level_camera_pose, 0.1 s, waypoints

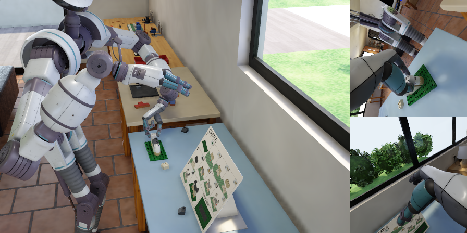R -19 506 1207, 57 61 55, 76 -14 -63, 119, tips 21 -14 152, 30 130 154, 6 130 155. L -126 1060 1836, 13 85 -51, 97 0 24, 15, tips 22 -33 153, 23 -80 155, 9 -56 78. Base. Camera 1135, 0 46 89, 100 0 0
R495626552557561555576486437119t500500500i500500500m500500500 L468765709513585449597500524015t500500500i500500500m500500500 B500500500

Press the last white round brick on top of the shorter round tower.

R495626552557560556576486437119 L468766708513585448597501525000t501492498i501508498m500501500 B499500500
